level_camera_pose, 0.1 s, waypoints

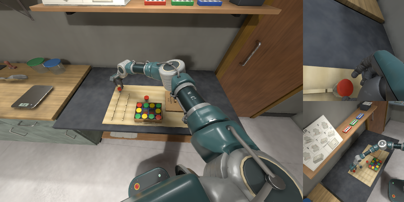R -248 542 562, 0 100 0, -84 0 54, 24, tips 15 20 125, 15 74 126, 7 44 74, -10 40 66, -22 39 60. Base. Head -21 52. Camera 609, 0 79 61, 100 0 0
R438635391500600500416500554024t500500500i500500500m500500500r500500500l500500500 B500500500 E500500

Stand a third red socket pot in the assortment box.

R438639390501600500416501554026t500499500i500501500 E501500
